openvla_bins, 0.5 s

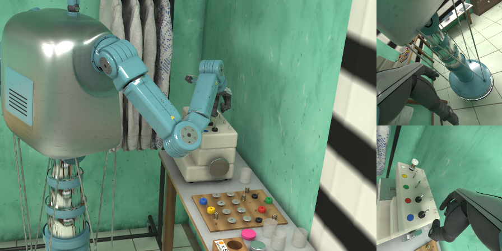R 111 -35 1926, -6 91 40, 57 -30 77, 17, tips 17 25 106, 17 69 108, 6 43 74. L -517 34 2172, -13 88 45, -61 -43 67, 96, tips 15 12 123, 21 -106 124, 4 -106 125. Base. Camera 1752, 6 -92 -40

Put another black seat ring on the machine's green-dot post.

165 195 92 130 103 118 43 128 128 128 128 128 128 128 128 128 128 128 128 128 128 128 255 128 128 128 128 128 128 128 128 128 128 128 128
